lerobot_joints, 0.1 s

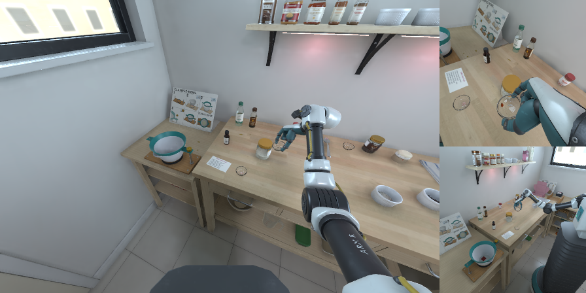R joints 51 19 72 37 -96 4, 616 -295 252, -18 36 -92, 98 10 -15, 34, tips 15 14 124, 15 80 125, 7 45 62, -10 43 56, -22 41 51. Torso joints 428. Base. Head 0 41. Camera 80 -4 719, 75 0 -66, 0 -100 0
{"j1.pos": 50.8, "j2.pos": 18.8, "j3.pos": 71.5, "j4.pos": 37.4, "j5.pos": -96.0, "j6.pos": 4.3, "grip.pos": 35, "thumb_x.pos": 15.2, "thumb_y.pos": 13.6, "thumb_z.pos": 124.1, "index_x.pos": 15.3, "index_y.pos": 80.2, "index_z.pos": 125.4, "middle_x.pos": 6.6, "middle_y.pos": 45.1, "middle_z.pos": 62.5, "ring_x.pos": -9.9, "ring_y.pos": 43.2, "ring_z.pos": 55.6, "little_x.pos": -21.7, "little_y.pos": 41.4, "little_z.pos": 51.0, "t1.pos": 428.5, "forward.pos": 0.0, "left.pos": 0.0, "turn_left.pos": 0.0, "pan.pos": 0.0, "tilt.pos": 41.2}

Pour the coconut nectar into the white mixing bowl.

{"j1.pos": 50.7, "j2.pos": 18.8, "j3.pos": 71.6, "j4.pos": 37.5, "j5.pos": -96.1, "j6.pos": 4.4, "grip.pos": 20, "thumb_x.pos": 15.6, "thumb_y.pos": 26.5, "thumb_z.pos": 122.9, "index_x.pos": 16.4, "index_y.pos": 67.3, "index_z.pos": 124.2, "middle_x.pos": 6.6, "middle_y.pos": 45.2, "middle_z.pos": 62.4, "ring_x.pos": -10.1, "ring_y.pos": 43.0, "ring_z.pos": 55.6, "little_x.pos": -21.1, "little_y.pos": 41.0, "little_z.pos": 51.4, "t1.pos": 428.5, "forward.pos": -0.1, "left.pos": -0.1, "turn_left.pos": 0.0, "pan.pos": -0.1, "tilt.pos": 41.2}
